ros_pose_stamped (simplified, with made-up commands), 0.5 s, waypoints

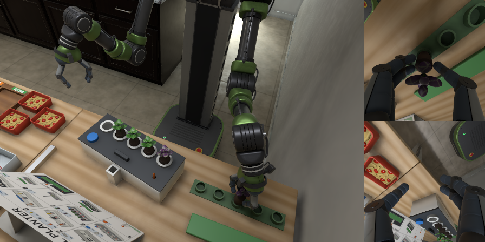R 561 -323 151, 8 12 -99, -84 54 0, 60, tips 0 -39 145, 12 38 146, -12 38 146. L 713 408 68, 0 0 -100, 69 72 0, 34, tips 0 26 146, 12 -24 147, -12 -25 147. Base. Camera 1100 322 788, -62 -22 -75, -39 92 6
right_pose: {position: {x: 0.5608, y: -0.3234, z: 0.1508}, orientation: {x: -0.476, y: 0.877, z: 0.036, w: 0.063}}
right_gripper: {position: 0.0599}
right_thumb: {thumb_x: 0.0000, thumb_y: -0.0392, thumb_z: 0.1453}
right_index: {index_x: 0.0115, index_y: 0.0377, index_z: 0.1464}
right_middle: {middle_x: -0.0115, middle_y: 0.0377, middle_z: 0.1464}
left_pose: {position: {x: 0.7126, y: 0.4080, z: 0.0676}, orientation: {x: -0.374, y: -0.927, z: 0.001, w: 0.001}}
left_gripper: {position: 0.0336}
left_thumb: {thumb_x: 0.0000, thumb_y: 0.0261, thumb_z: 0.1456}
left_index: {index_x: 0.0115, index_y: -0.0244, index_z: 0.1470}
left_middle: {middle_x: -0.0115, middle_y: -0.0248, middle_z: 0.1469}
base: {forward: 0.0000, left: 0.0000, turn_left: 0.000}

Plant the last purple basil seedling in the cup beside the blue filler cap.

right_pose: {position: {x: 0.5608, y: -0.3231, z: 0.1508}, orientation: {x: -0.476, y: 0.877, z: 0.036, w: 0.063}}
right_gripper: {position: 0.0601}
right_thumb: {thumb_x: 0.0000, thumb_y: -0.0391, thumb_z: 0.1454}
right_index: {index_x: 0.0115, index_y: 0.0380, index_z: 0.1464}
right_middle: {middle_x: -0.0115, middle_y: 0.0388, middle_z: 0.1464}
left_pose: {position: {x: 0.7126, y: 0.4080, z: 0.0677}, orientation: {x: -0.374, y: -0.927, z: 0.001, w: 0.001}}
left_gripper: {position: 0.0116}
left_thumb: {thumb_x: 0.0000, thumb_y: 0.0184, thumb_z: 0.1440}
left_index: {index_x: 0.0115, index_y: -0.0165, index_z: 0.1455}
left_middle: {middle_x: -0.0115, middle_y: -0.0173, middle_z: 0.1453}
